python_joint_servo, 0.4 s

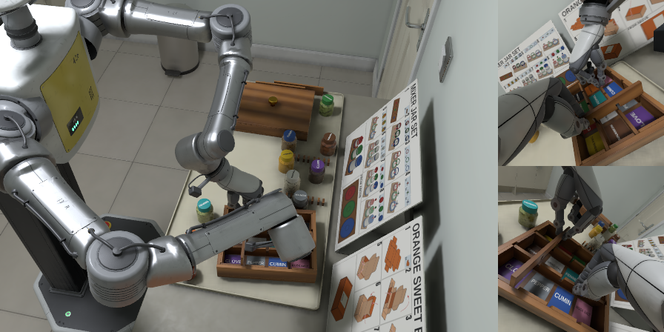R joints 71 54 -74 84 119 -59 -62, 673 -190 60, 1 0 -100, -8 100 0, 0, tips 17 41 135, 18 53 135, 7 47 80, -11 43 71. L joints 92 18 -86 93 -130 81 -74, 576 -125 85, 7 -6 -100, -99 -9 -6, 0, tips 17 -41 134, 18 -56 135, 7 -48 68, -11 -47 60. Torso joints 744. Base. Camera 694 -827 1099, -11 64 -76, 99 16 0
right.servo_j([1.248, 0.938, -1.290, 1.472, 2.074, -1.032, -1.075])
right.gripper.move(0.000)
right.move_thumb(0.017, 0.041, 0.135)
right.move_index(0.018, 0.053, 0.135)
right.move_middle(0.007, 0.047, 0.080)
right.move_ring(-0.011, 0.043, 0.071)
left.servo_j([1.599, 0.321, -1.499, 1.618, -2.273, 1.422, -1.292])
left.gripper.move(0.000)
left.move_thumb(0.017, -0.041, 0.134)
left.move_index(0.018, -0.056, 0.135)
left.move_middle(0.007, -0.048, 0.068)
left.move_ring(-0.011, -0.047, 0.060)
torso.move(0.744)
base.move(0.000, 0.000, 0.000)

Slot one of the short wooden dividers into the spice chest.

right.servo_j([1.246, 0.935, -1.291, 1.468, 2.073, -1.032, -1.077])
right.move_thumb(0.018, 0.045, 0.134)
right.move_index(0.018, 0.055, 0.135)
right.move_middle(0.007, 0.047, 0.079)
left.servo_j([1.629, 0.308, -1.497, 1.591, -2.224, 1.457, -1.341])
left.move_thumb(0.020, -0.072, 0.120)
left.move_index(0.025, -0.024, 0.117)
left.move_ring(-0.011, -0.046, 0.061)
